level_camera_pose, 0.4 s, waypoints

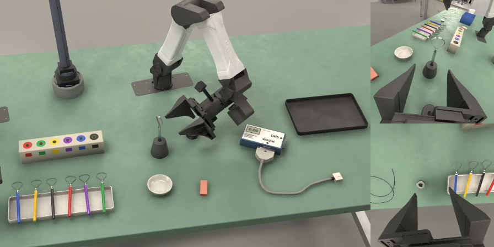R -499 1252 1026, 1 100 0, 95 -1 30, 75. L 10 1272 1250, -78 41 -48, -52 2 85, 75. Camera 1371, 2 71 70, 100 -3 0
R375813506501600500595499530075 L502818563422541452448502585075

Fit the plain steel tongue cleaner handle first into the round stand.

L506814565422540452448501585075
